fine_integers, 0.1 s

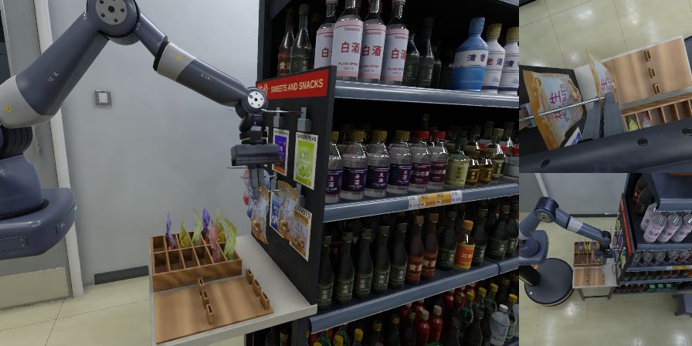R 615 -154 1002, 1 -28 -96, -100 0 -1, 2. Camera 370 -758 1203, 37 90 -22, 93 -37 3
61475,-15438,100158,20749,-20743,3012,191

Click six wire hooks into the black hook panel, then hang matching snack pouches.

61460,-15491,100154,20742,-20741,3018,0
